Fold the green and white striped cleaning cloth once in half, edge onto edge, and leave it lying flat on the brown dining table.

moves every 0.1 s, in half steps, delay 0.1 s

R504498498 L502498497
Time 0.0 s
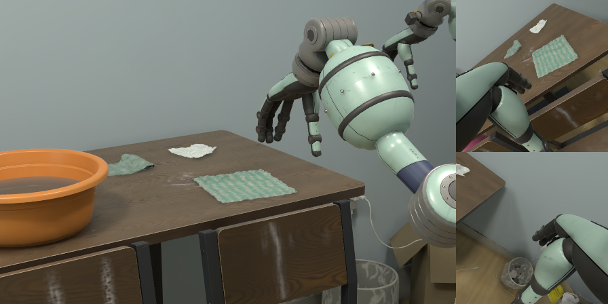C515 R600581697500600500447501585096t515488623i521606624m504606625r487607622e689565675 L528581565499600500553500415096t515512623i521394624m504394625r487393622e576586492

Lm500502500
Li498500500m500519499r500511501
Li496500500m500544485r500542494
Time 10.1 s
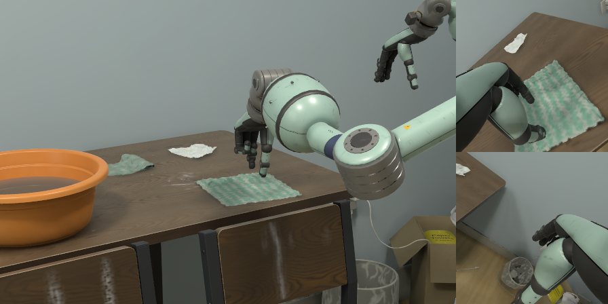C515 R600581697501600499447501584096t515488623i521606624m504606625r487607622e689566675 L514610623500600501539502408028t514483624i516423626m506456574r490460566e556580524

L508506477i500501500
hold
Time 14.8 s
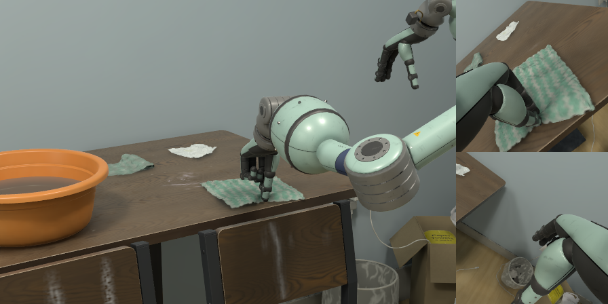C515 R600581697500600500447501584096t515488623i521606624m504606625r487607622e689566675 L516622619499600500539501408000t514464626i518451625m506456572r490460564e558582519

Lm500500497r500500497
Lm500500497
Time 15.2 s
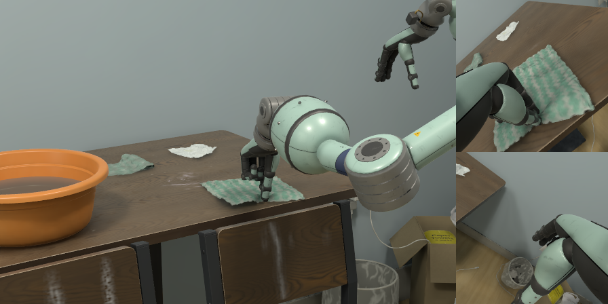C515 R600581697500600500447501584096t515488623i521606624m504606625r487607622e689566675 L516622619499600501539501408000t514463626i517451625m506456568r490460561e558582519

Lm500500497
Lm500500497r500499498
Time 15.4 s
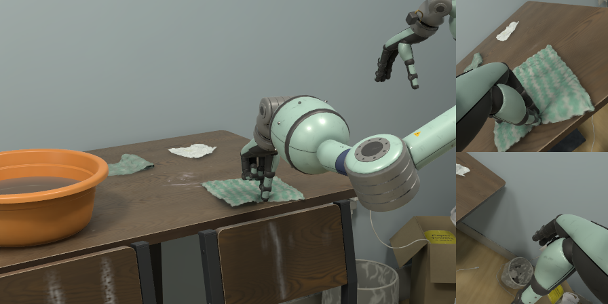C515 R600581697500600500447501584096t515488623i521606624m504606625r487607622e689566675 L516622619499600501539501408000t514463626i517451625m506456567r490459559e558582519

L499510497t502478493i502514494m500500497r500499498
L499498502t502479494i502512495m500499498
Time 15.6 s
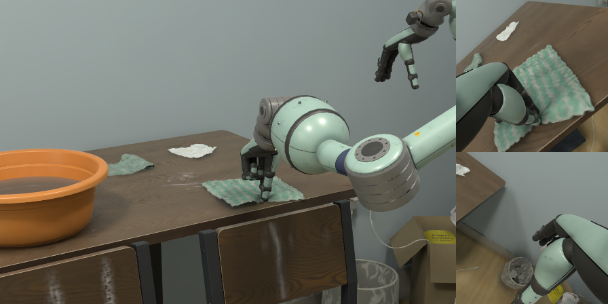C515 R600581697500600500447501584096t515488623i521606624m504606625r487607622e689566675 L516622619499600500539501408000t514463626i518451625m506456565r490458558e558582519

L497482508t501481494r500499499
L494464516502502501500i497510496m500499499
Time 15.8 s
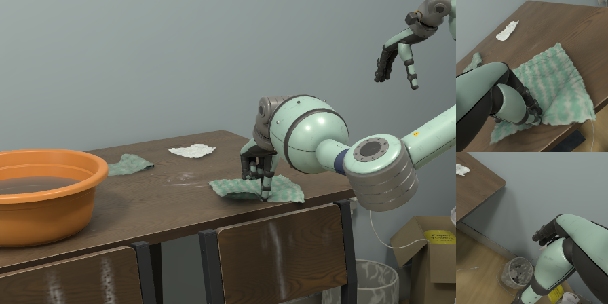C515 R600581697501600499447501584096t515488623i521606624m504606625r487607622e689566675 L516621619500600500539500408000t512462626i520451625m506456563r490458556e558582520

L492450523t505482495
L488448533500502500500t505483496i502512496
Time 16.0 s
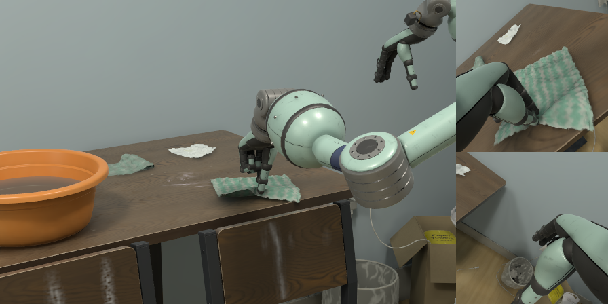C515 R600581697501600499447501584096t515488623i521606624m504606625r487607622e689566675 L515617622499600500538501408000t510461626i517450625m506455563r490457556e557582522

L486454542500502500500i502511496
L484462549500504500500m500500501
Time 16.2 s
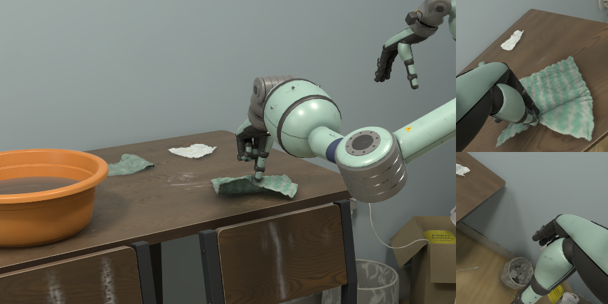C515 R600581697500600500447501584096t515488623i521606624m504606625r487607622e689565675 L513612626500600500538500407000t510461626i517450625m506455562r490457556e556581526

L483472551
L481480550500502500500t505484496
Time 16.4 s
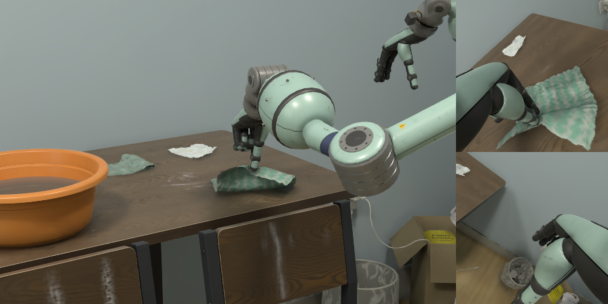C515 R600581697501600499447501584096t515488623i521606624m504606625r487607622e689566675 L511608631500600500537500407000t511461626i517450625m506455563r490457556e555581533

L484488545500502500500
L487494537r500500501
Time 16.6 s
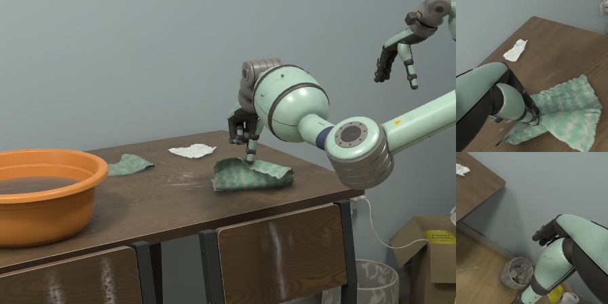C515 R600581697501600500447501584096t515488623i521606624m504606625r487607622e689566675 L509607637500600500536500407000t511461626i517450625m506455563r490457556e554580540

L493498524
L498500511m500501501
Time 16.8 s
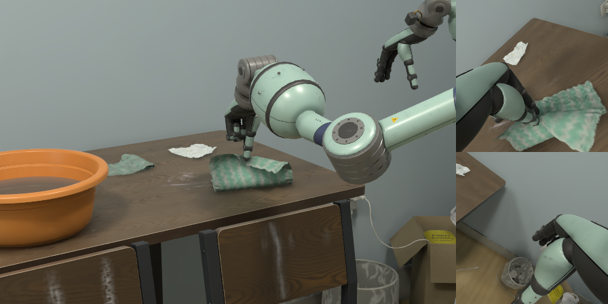C515 R600581697501600499447501584096t515488623i521606624m504606625r487607622e689566675 L508606641500600500536499407000t511461626i517450625m506455563r490457557e554580546

Li501511496
L501498496
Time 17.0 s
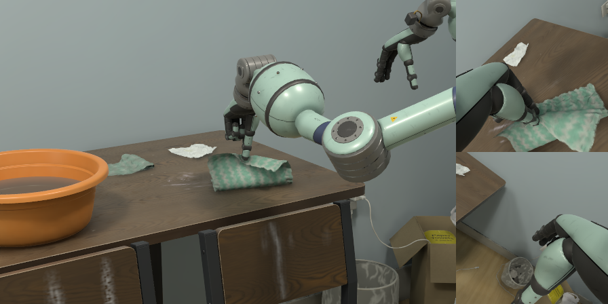C515 R600581697501600499447501584096t515488623i521606624m504606625r487607622e689566675 L508607642500600500536500407000t511461626i517450625m506455564r490457557e554580548

hold
hold
hold
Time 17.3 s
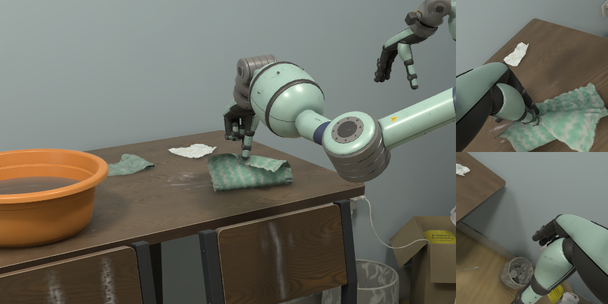C515 R600581697501600499447501584096t515488623i521606624m504606625r487607622e689566675 L508607642500600500536500407000t510461626i517450625m506456564r490457557e554580548

L506502509
L510508521
L515516532
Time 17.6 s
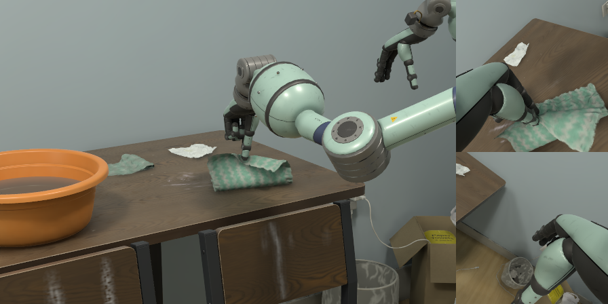C515 R600581697501600499447501584096t515488623i521606624m504606625r487607622e689566675 L508607642500600500536500407000t510461626i517450625m506456564r490457557e554580548

L515522532
L513528528
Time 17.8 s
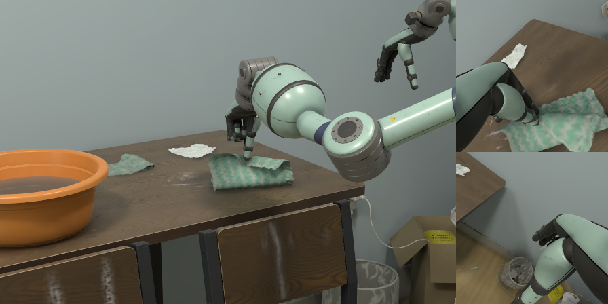C515 R600581697501600499447501584096t515488623i521606624m504606625r487607622e689566675 L509609646500600500536500407000t510461626i517450625m506456564r490457557e555581551

L510534521
L508536513
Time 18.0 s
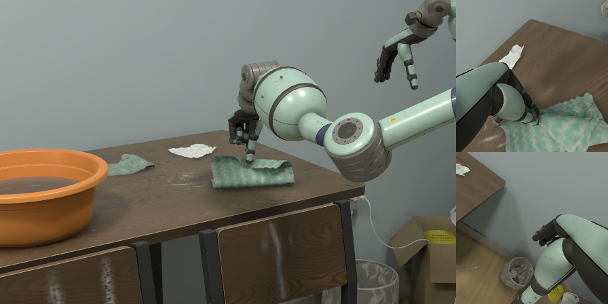C515 R600581697501600499447501584096t515488623i521606624m504606625r487607622e689566675 L510612649500600500536500407000t510461626i517450625m506456564r490457557e556582554

L506534506
L504528501
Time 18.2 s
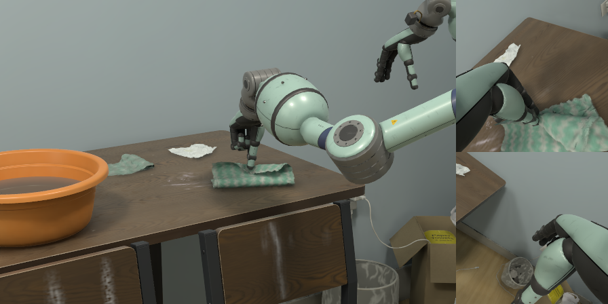C515 R600581697501600499447501584096t515488623i521606624m504606625r487607622e689566675 L511616651500600500536500407000t510461626i517450625m506456564r490457557e557583556

L504520498
L502510497
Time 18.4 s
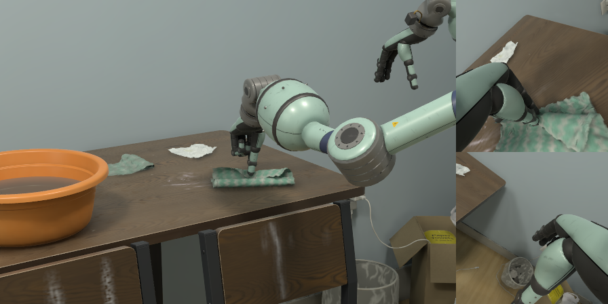C515 R600581697501600499447501584096t515488623i521606624m504606625r487607622e689566675 L511619652500600500536500407000t510461626i517450625m506456564r490457557e558584556

hold
hold
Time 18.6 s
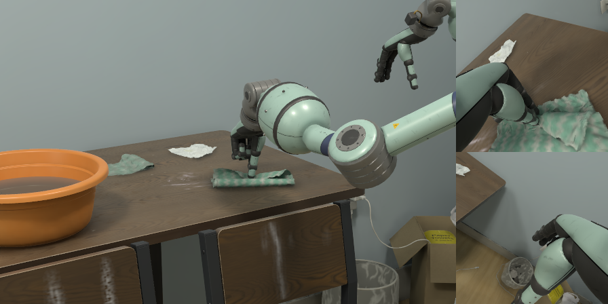C515 R600581697501600499447501584096t515488623i521606624m504606625r487607622e689566675 L511621652500600500536500407000t510461626i517450625m506456564r490457557e558585556

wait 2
L501496498t505485496i502510496
L500496500t505494498i501501499m500500502r500501502
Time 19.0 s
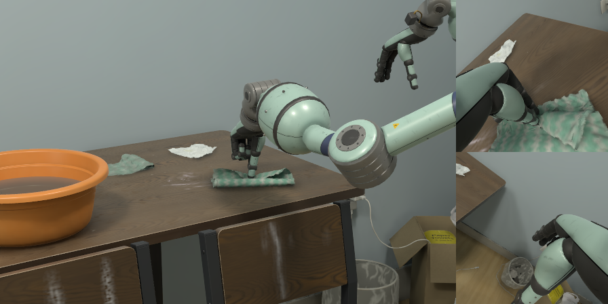C515 R600581697501600499447501584096t515488623i521606624m504606625r487607622e689566675 L511621652500600500536500407000t510461626i517450625m506456564r490457557e558585556

L501494503t505511500i499483501m500500504r500502506
L501494503t505519499i498473500m500502508r500503507
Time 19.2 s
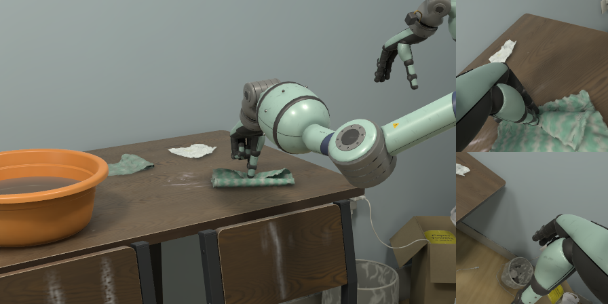C515 R600581697501600499447501584096t515488623i521606624m504606625r487607622e689566675 L511620652500600500536500407000t511461626i517449625m506456565r490458558e558585556

L499492504t502526499m500502506r500501506
L499488504i499485499m500501504
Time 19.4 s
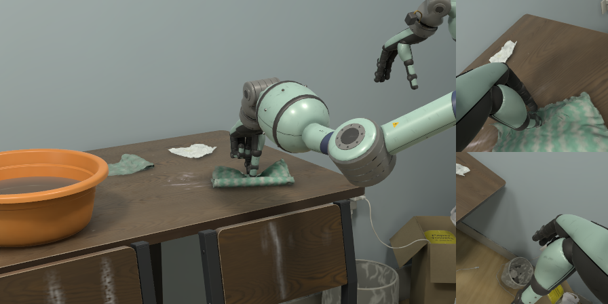C515 R600581697501600499447501584096t515488623i521606624m504606625r487607622e689566675 L511620653500600500536500407009t515469626i516435626m506456569r490460563e558584557

L501484503t500509499m500499503
L502480501r500500501
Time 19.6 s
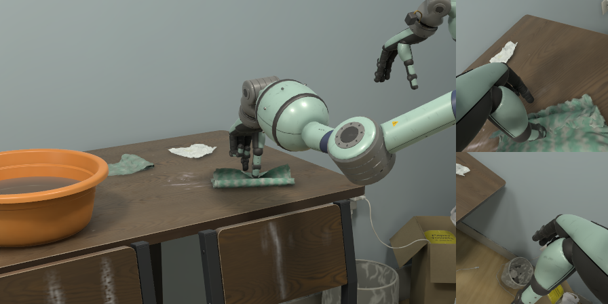C515 R600581697501600499447501584096t515488623i521606624m504606625r487607622e689566675 L510619653500600500536500407029t515484625i515422625m506458572r490460565e558584558

L501472498
L502464494
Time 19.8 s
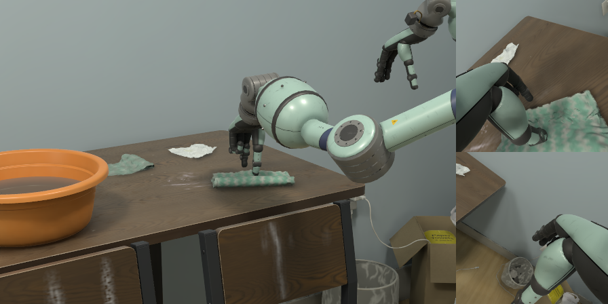C515 R600581697501600499447501584096t515488623i521606624m504606625r487607622e689566675 L510617654500600500536500407033t515486624i515420625m506457574r490460566e557583559

L506450484
L511440473
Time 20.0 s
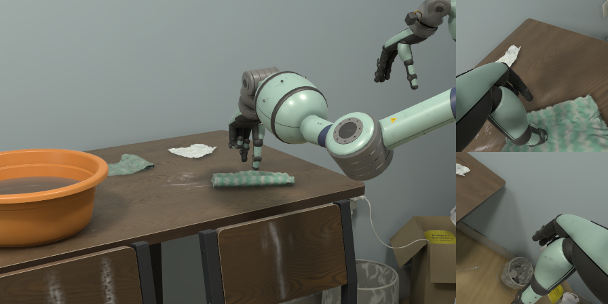C515 R600581697501600499447501584096t515488623i521606624m504606625r487607622e689566675 L510614654500600500536500407033t515486624i515420625m506457574r490460566e557582558

L516432458
L522434442500502500500
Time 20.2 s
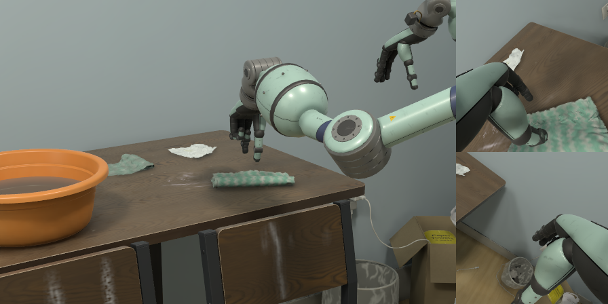C515 R600581697501600499447501584096t515488623i521606624m504606625r487607622e689566675 L511608651500600500536500407033t515486624i515420625m506457574r490460566e555580556

L527440431
L529448425
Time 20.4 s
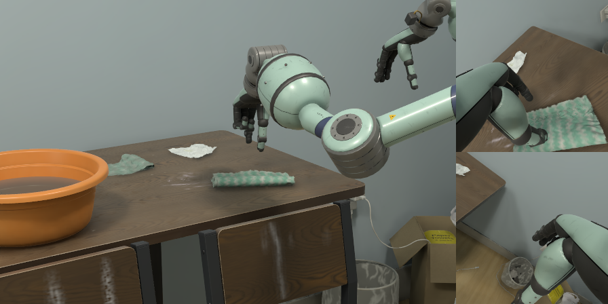C515 R600581697501600499447501584096t515488623i521606624m504606625r487607622e689566675 L513601646499600500535500406033t515486624i515420625m506457574r490460566e554579551

L528458422
L528466427
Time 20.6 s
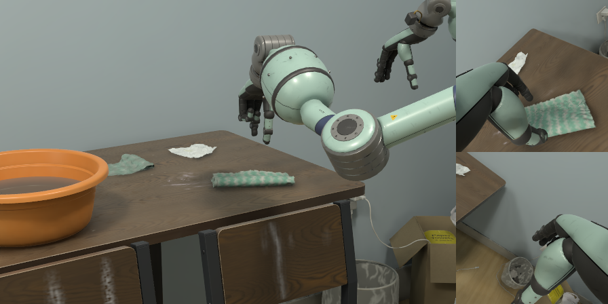C515 R600581697501600499447501584096t515488623i521606624m504606625r487607622e689566675 L516595638499600500535500406033t515486624i515420625m506457574r490460566e553578543

L524474436
L518482452
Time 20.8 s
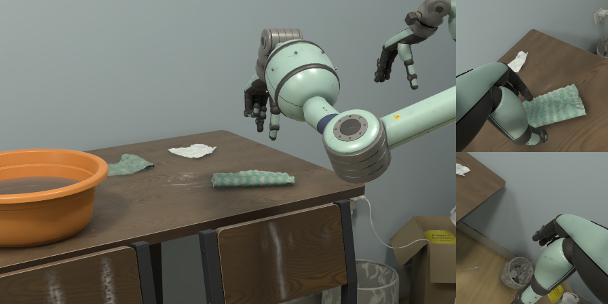C515 R600581697501600499447501584096t515488623i521606624m504606625r487607622e689566675 L519591631499600500535500406033t515486624i515420625m506457574r490460566e552576535

L509492472
L503498488
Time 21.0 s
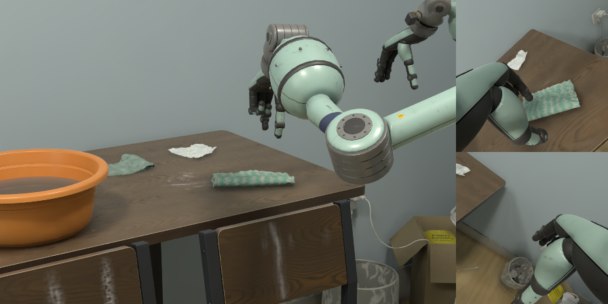C515 R600581697501600499447501584096t515488623i521606624m504606625r487607622e689566675 L521589626499600500535500406033t515486624i515420625m506457574r490460566e552575530

hold
hold
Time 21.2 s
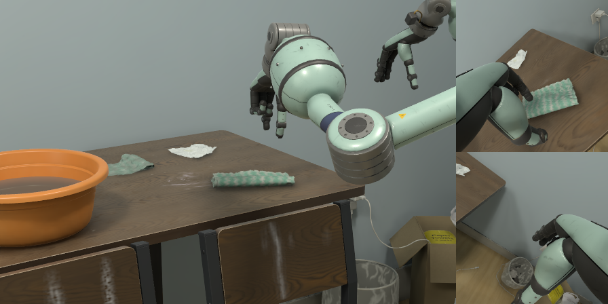C515 R600581697501600499447501584096t515488623i521606624m504606625r487607622e689566675 L521589625499600500535500406033t515486624i515420625m506457574r490460566e552574529

L494508508500502500500t500497500i500502500
L487516520500504500500t500494500i500505500
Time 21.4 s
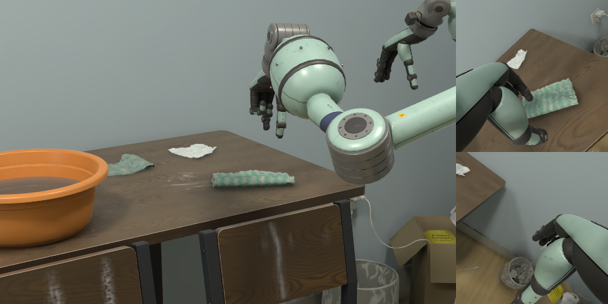C515 R600581697501600499447501584096t515488623i521606624m504606625r487607622e689566675 L521589625500600500535500406033t515486624i515420625m506457574r490460566e552574529

L482520524500506500500
L482522524500506500500t500496500i500505500
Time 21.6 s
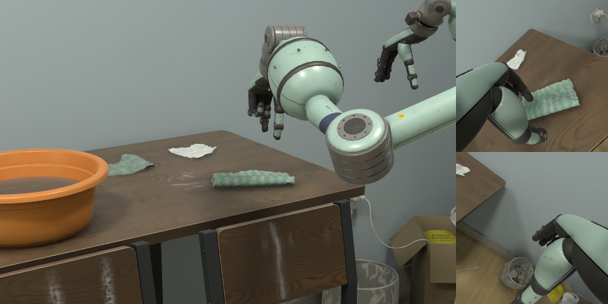C515 R600581697501600500446501584096t515488623i521606624m504606625r487607622e689566675 L520591627500600500533500406030t515484624i515422625m506457574r490460566e552575531

L483524522502506501500t500496500i500505500
L485524522502506501500t500496500
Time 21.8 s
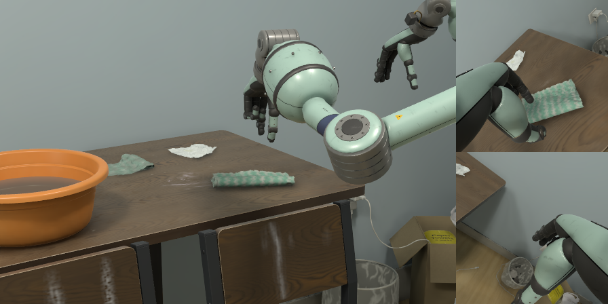C515 R600581697501600499447501584096t515488623i521606624m504606625r487607622e689566675 L518593630500600499531499405025t515481624i515425625m506457574r490460566e552576535

L485524519502506501500t500496500i500504500
L487526520500508500500t500496500i500504500
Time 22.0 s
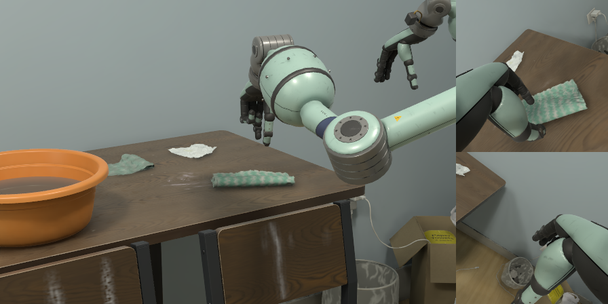C515 R600581697501600499447501584096t515488623i521606624m504606625r487607622e689566675 L516596632500600500529500404021t515478624i515428625m506457574r490460566e553577537

L485526519500506500500t500496500i500504500
L486526517500506500500t500496500i500505500
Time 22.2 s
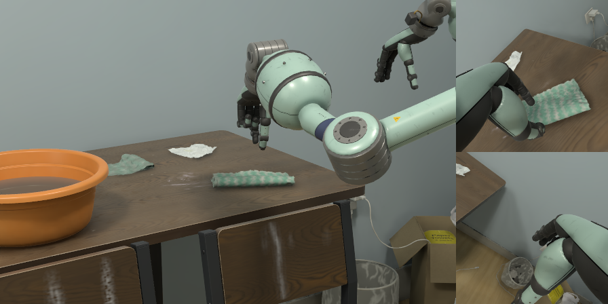C515 R600581697501600499447501584096t515488623i521606624m504606625r487607622e689566675 L514599635500600500526500403018t515476624i515430625m506457574r490460566e553578540

L487530515502506501500t500496500i500505500
L490530515502506501500t500495500i500505500
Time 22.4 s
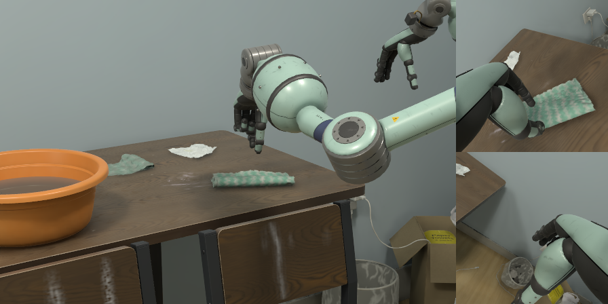C515 R600581697501600499447501584096t515488623i521606624m504606625r487607622e689566675 L512602637500600499524499403014t515474624i515432625m506457574r490460566e553579543

L491532513500506500500t499495500i500505500
L492532512500506500500t499496500i500505500
